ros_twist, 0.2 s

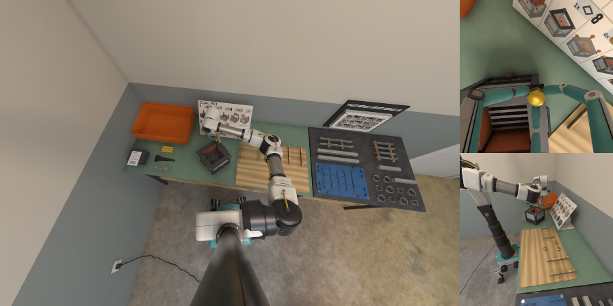R 583 61 953, 0 0 -100, -4 -100 0, 28, tips 0 -20 199, 17 10 199, -19 10 199. Base. Camera 37 -8 1975, 39 -2 -92, -7 -100 0

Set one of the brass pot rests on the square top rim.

twist: {linear: {x: 0.000, y: 0.000, z: 0.000}, angular: {x: 0.00, y: 0.00, z: 0.00}}
gripper: {position: 0.034}
thumb: {thumb_x: 0.000, thumb_y: -0.016, thumb_z: 0.000}
index: {index_x: 0.015, index_y: 0.006, index_z: 0.000}
middle: {middle_x: -0.019, middle_y: 0.012, middle_z: 0.002}
cmd_vel: {linear: {x: 0.000, y: 0.000}, angular: {z: 0.00}}
